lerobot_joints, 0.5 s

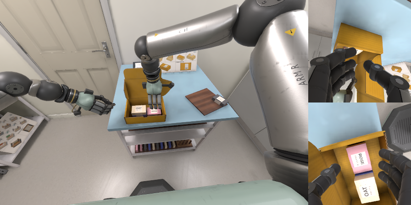R joints 123 7 -122 91 -71 31 0, 540 -63 118, -1 -13 -99, -98 20 -1, 68, tips 0 -44 145, 23 42 147, 0 42 147, -23 41 147. L joints 71 71 -63 118 -58 17 -20, 519 190 136, 24 -68 -70, 94 33 0, 13, tips 0 16 145, 23 -15 147, 0 -14 147, -23 -15 147. Torso joints 683. Base. Head -6 47. Camera 135 -6 549, 68 -7 -73, -10 -99 0
{"right_j1.pos": 122.5, "right_j2.pos": 6.8, "right_j3.pos": -121.9, "right_j4.pos": 90.6, "right_j5.pos": -70.8, "right_j6.pos": 31.4, "right_j7.pos": -0.2, "right_grip.pos": 54, "right_thumb_x.pos": 0.0, "right_thumb_y.pos": -43.7, "right_thumb_z.pos": 144.8, "right_index_x.pos": 23.0, "right_index_y.pos": 41.6, "right_index_z.pos": 146.8, "right_middle_x.pos": 0.0, "right_middle_y.pos": 41.6, "right_middle_z.pos": 146.7, "right_ring_x.pos": -23.0, "right_ring_y.pos": 41.5, "right_ring_z.pos": 146.6, "left_j1.pos": 71.2, "left_j2.pos": 71.3, "left_j3.pos": -63.2, "left_j4.pos": 117.5, "left_j5.pos": -58.1, "left_j6.pos": 17.2, "left_j7.pos": -19.6, "left_grip.pos": 10, "left_thumb_x.pos": 0.0, "left_thumb_y.pos": 16.0, "left_thumb_z.pos": 144.8, "left_index_x.pos": 23.0, "left_index_y.pos": -14.5, "left_index_z.pos": 146.6, "left_middle_x.pos": 0.0, "left_middle_y.pos": -14.5, "left_middle_z.pos": 146.7, "left_ring_x.pos": -23.0, "left_ring_y.pos": -14.6, "left_ring_z.pos": 146.5, "t1.pos": 682.8, "forward.pos": 0.0, "left.pos": 0.0, "turn_left.pos": 0.0, "pan.pos": -5.8, "tilt.pos": 46.9}

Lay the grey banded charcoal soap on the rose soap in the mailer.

{"right_j1.pos": 126.0, "right_j2.pos": 24.8, "right_j3.pos": -126.2, "right_j4.pos": 100.3, "right_j5.pos": -71.6, "right_j6.pos": 27.7, "right_j7.pos": 2.7, "right_grip.pos": 54, "right_thumb_x.pos": 0.0, "right_thumb_y.pos": -43.3, "right_thumb_z.pos": 144.8, "right_index_x.pos": 23.0, "right_index_y.pos": 42.0, "right_index_z.pos": 146.8, "right_middle_x.pos": 0.0, "right_middle_y.pos": 41.9, "right_middle_z.pos": 146.8, "right_ring_x.pos": -23.0, "right_ring_y.pos": 41.8, "right_ring_z.pos": 146.7, "left_j1.pos": 71.2, "left_j2.pos": 71.4, "left_j3.pos": -63.2, "left_j4.pos": 117.5, "left_j5.pos": -58.1, "left_j6.pos": 17.3, "left_j7.pos": -19.7, "left_grip.pos": 10, "left_thumb_x.pos": 0.0, "left_thumb_y.pos": 15.8, "left_thumb_z.pos": 145.0, "left_index_x.pos": 23.0, "left_index_y.pos": -14.4, "left_index_z.pos": 146.6, "left_middle_x.pos": 0.0, "left_middle_y.pos": -14.3, "left_middle_z.pos": 146.8, "left_ring_x.pos": -23.0, "left_ring_y.pos": -14.9, "left_ring_z.pos": 146.7, "t1.pos": 682.4, "forward.pos": -0.1, "left.pos": 0.2, "turn_left.pos": 0.0, "pan.pos": -5.8, "tilt.pos": 46.9}
